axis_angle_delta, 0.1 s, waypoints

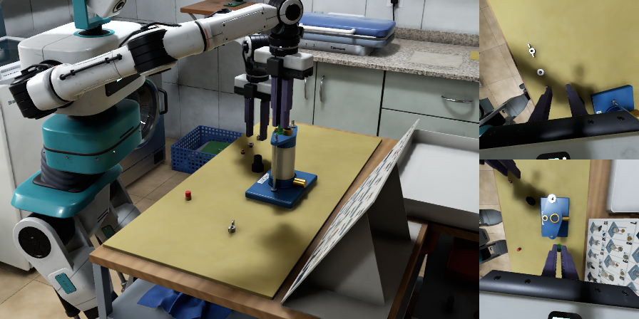R 570 -59 231, 0 0 -100, 94 -33 0, 10. L 446 205 80, 0 0 -100, 94 -34 0, 36. Base. Camera 819 -1282 713, -25 87 -42, 96 28 1

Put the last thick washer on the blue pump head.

right position: 0.0 0.1 0.0; rotation: -0.52 -0.17 -0.83 0.4; gripper: 0.0
left position: 0.0 0.0 0.0
base: 0.0 0.0 3.0
